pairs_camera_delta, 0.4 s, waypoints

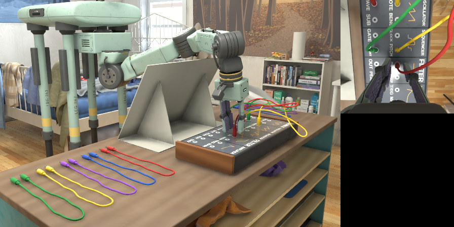R 193 36 1014, 13 91 39, 75 16 -64, 31. Base. Camera 368, 0 -97 -24

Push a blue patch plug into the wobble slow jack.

position x=+0 y=-120 z=-31 rotation rx=-2.5 ry=+0.6 rz=+1.7 | base forward=+0 left=+0 turn_left=+0.0
